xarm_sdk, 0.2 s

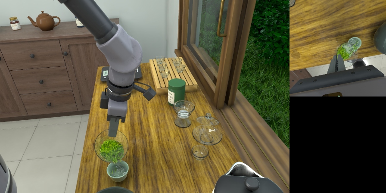R 424 -200 119, -9 24 -97, -74 -67 -10, 4. Camera 111 -611 574, 63 55 -55, 64 -77 -5
arm.set_servo_cartesian([424.3, -199.6, 119.0, -174.3, 13.7, -46.2])
arm.set_gripper_position(32)

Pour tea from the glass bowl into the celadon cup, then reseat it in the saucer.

arm.set_servo_cartesian([419.5, -209.1, 122.3, -183.3, 10.0, -48.1])
arm.set_gripper_position(0)
